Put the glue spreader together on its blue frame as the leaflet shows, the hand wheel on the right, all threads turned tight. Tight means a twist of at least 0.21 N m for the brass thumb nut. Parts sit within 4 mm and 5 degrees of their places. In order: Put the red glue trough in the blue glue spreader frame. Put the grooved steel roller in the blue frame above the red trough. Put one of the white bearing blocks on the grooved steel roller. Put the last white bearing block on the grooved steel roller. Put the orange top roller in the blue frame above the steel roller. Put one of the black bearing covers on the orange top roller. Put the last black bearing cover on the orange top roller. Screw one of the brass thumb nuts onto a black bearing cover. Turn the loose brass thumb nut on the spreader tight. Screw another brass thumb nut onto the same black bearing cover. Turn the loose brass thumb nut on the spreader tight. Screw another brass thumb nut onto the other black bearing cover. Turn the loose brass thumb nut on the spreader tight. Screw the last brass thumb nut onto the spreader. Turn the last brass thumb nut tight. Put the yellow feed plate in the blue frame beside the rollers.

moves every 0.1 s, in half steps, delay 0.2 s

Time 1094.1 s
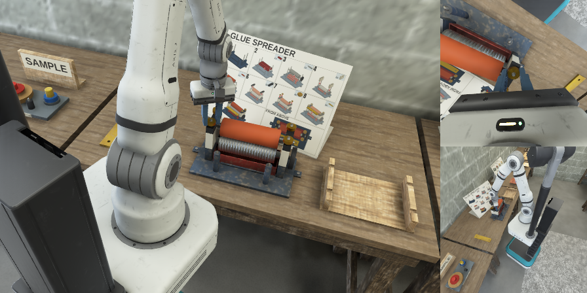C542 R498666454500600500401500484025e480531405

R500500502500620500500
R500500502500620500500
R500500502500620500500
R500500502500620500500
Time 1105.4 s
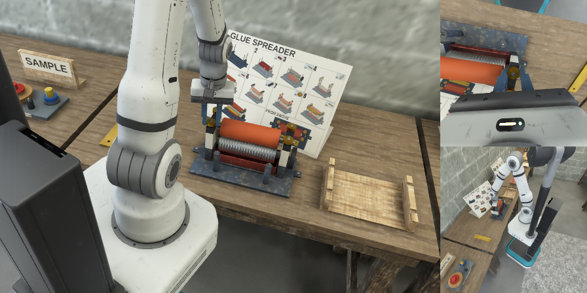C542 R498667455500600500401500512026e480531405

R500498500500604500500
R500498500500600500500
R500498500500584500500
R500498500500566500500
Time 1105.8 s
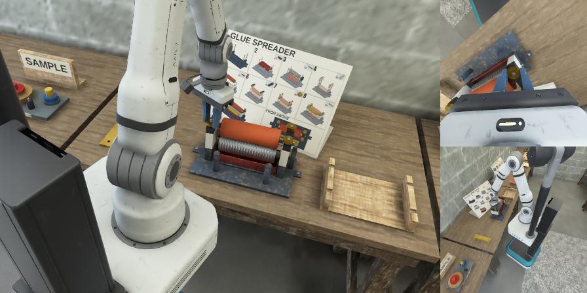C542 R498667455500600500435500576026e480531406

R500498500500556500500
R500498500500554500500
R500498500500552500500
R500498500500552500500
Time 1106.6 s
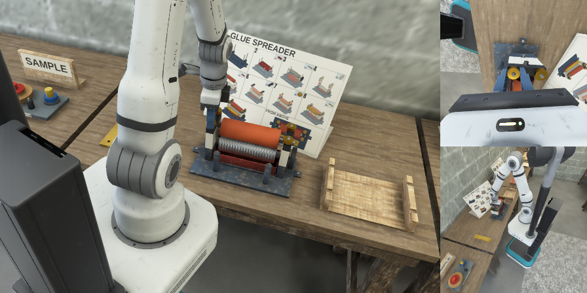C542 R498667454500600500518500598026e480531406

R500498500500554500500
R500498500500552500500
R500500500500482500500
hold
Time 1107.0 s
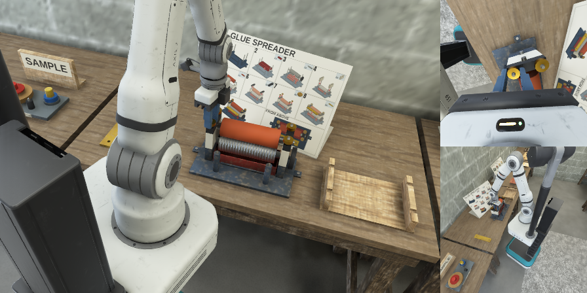C542 R498667454500600500552500585027e480531406

hold
hold
hold
R500500500500500500510
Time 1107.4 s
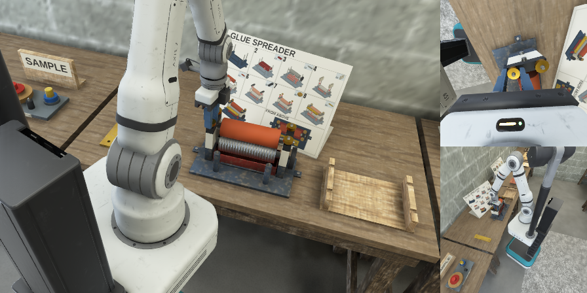C542 R498667454500600500545500589026e480531406

R500500500500500500508
hold
hold
hold
hold
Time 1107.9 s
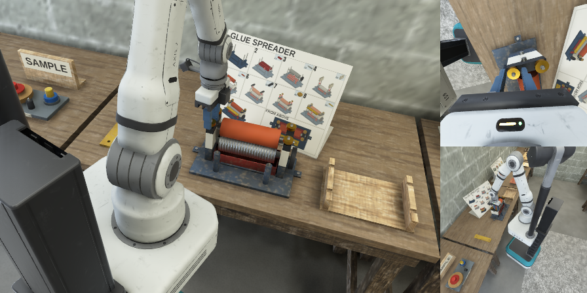C542 R498667455500600500545500589034e480531406

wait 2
R500486500
R498470500500498500532
R491452502500494500500
R478444508500488500500
R444464521500472500500
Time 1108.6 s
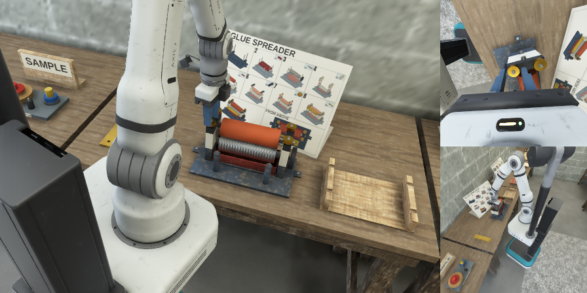C542 R498663454500600500545500590037e479530403

R414494531500458500500
R398522538500446500500
R398532540500440500500
R398538538500436502500
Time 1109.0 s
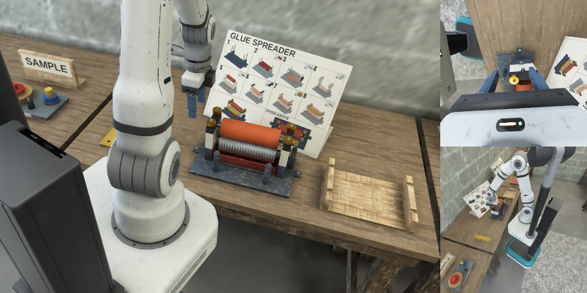C542 R485658459501600500524500597066e474528399

R398542536500432502500
R400546536502428502500
R402546537502428502500
R402548537500428502500
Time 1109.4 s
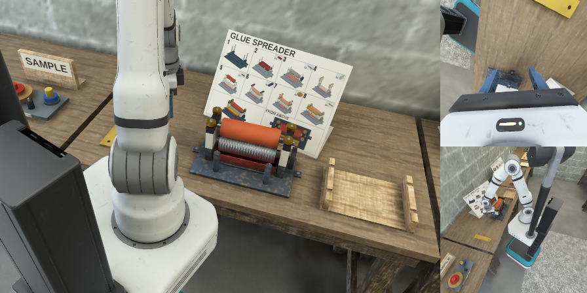C542 R464666467501600499478501598066e467532409

R402552537500428500500
R405556535502430500500
R407558534502432502500
R409562534500438502500
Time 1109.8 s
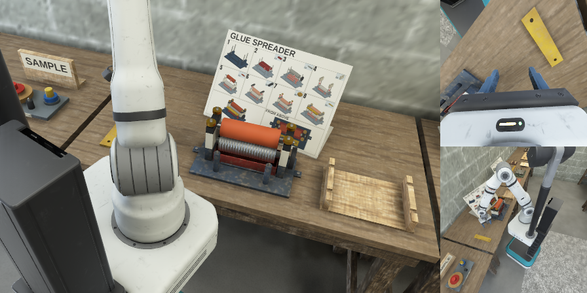C542 R445676474501600500433501575066e457538422

R415564533500444502500
R431564526500454502500
R452558516502466502500
R474546509502480500500
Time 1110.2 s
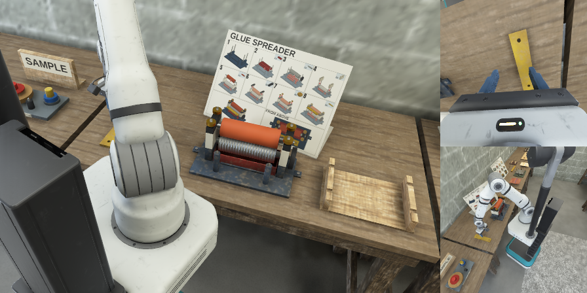C542 R427688480500600499409501541066e446549434

R489534504502490500500
R498520502
R500512502
hold
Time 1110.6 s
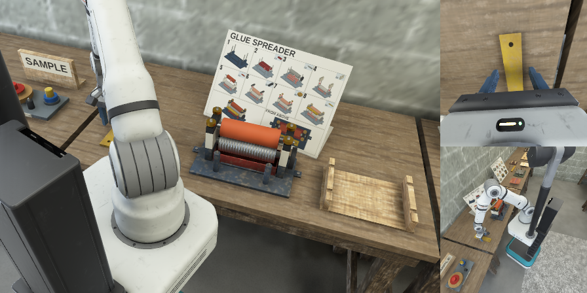C542 R422697482500600500404500528066e440556440

hold
hold
R506514511
R508526520498500500500
R508528518
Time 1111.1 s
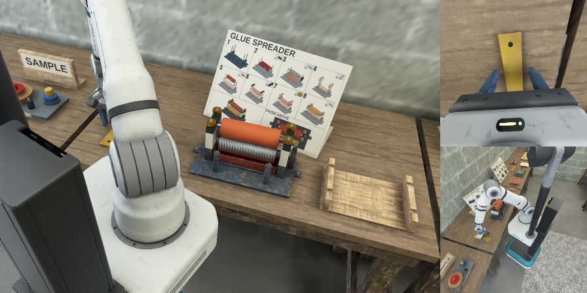C542 R422698482500600500404500528066e439557441

R503518507
R500508500
hold
hold
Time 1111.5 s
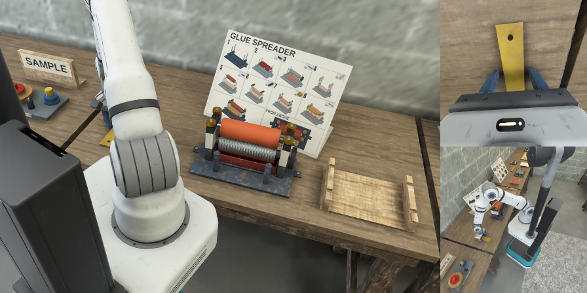C542 R423703485500600499404500528066e439562445

R500500498500500500466
hold
hold
hold
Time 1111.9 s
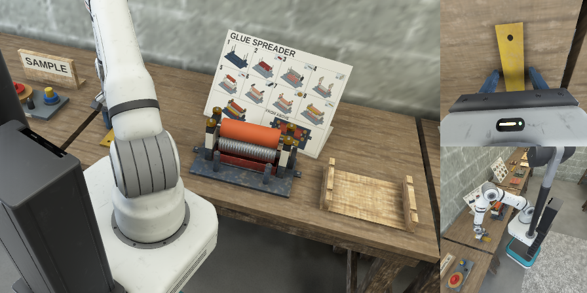C542 R423703485500600499404500528066e439562445

hold
hold
hold
hold
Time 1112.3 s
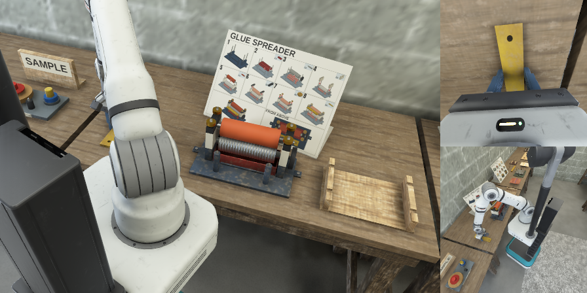C542 R423703485500600499404500528044e439562445

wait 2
R500486500
R500470500
R505446497502506500500
R514430493500514500500
R532416484500522500500
